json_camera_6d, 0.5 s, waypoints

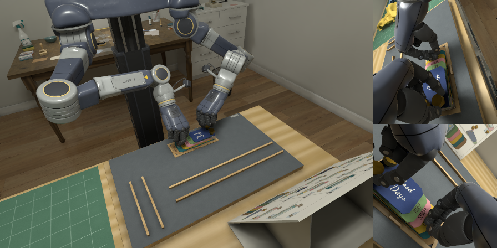R -24 61 781, -2 82 58, 56 49 -67, 0, tips 14 41 124, 23 48 124, 6 49 125, -10 43 58, -21 41 52. L 77 2 813, 7 79 61, 74 -45 50, 3, tips 6 -33 125, 24 -58 126, 7 -45 69, -10 -41 62, -21 -41 55. Base. Camera 571, -6 -79 -61
{"right": {"position": [-0.024, 0.061, 0.781], "rotation": [0.828, -0.307, 0.470, 0.561, 0.489, -0.668], "gripper": 0.000, "thumb": [0.014, 0.041, 0.124], "index": [0.023, 0.048, 0.124], "middle": [0.006, 0.049, 0.125], "ring": [-0.010, 0.043, 0.058], "little": [-0.021, 0.041, 0.052]}, "left": {"position": [0.077, 0.002, 0.813], "rotation": [-0.666, -0.418, 0.618, 0.743, -0.445, 0.499], "gripper": 0.003, "thumb": [0.006, -0.033, 0.125], "index": [0.024, -0.058, 0.126], "middle": [0.007, -0.045, 0.069], "ring": [-0.010, -0.041, 0.062], "little": [-0.021, -0.041, 0.055]}, "base": [0.000, 0.000, 0.000]}

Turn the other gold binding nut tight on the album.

{"right": {"position": [-0.026, 0.066, 0.785], "rotation": [0.826, -0.302, 0.475, 0.562, 0.494, -0.663], "gripper": 0.000, "thumb": [0.016, 0.047, 0.122], "index": [0.023, 0.048, 0.124], "middle": [0.006, 0.047, 0.124], "ring": [-0.010, 0.043, 0.057], "little": [-0.021, 0.041, 0.052]}, "left": {"position": [0.077, 0.003, 0.812], "rotation": [-0.665, -0.419, 0.618, 0.744, -0.445, 0.499], "gripper": 0.006, "thumb": [0.001, -0.031, 0.125], "index": [0.029, -0.061, 0.126], "middle": [0.007, -0.045, 0.069], "ring": [-0.010, -0.041, 0.062], "little": [-0.021, -0.041, 0.055]}, "base": [0.000, 0.000, 0.000]}
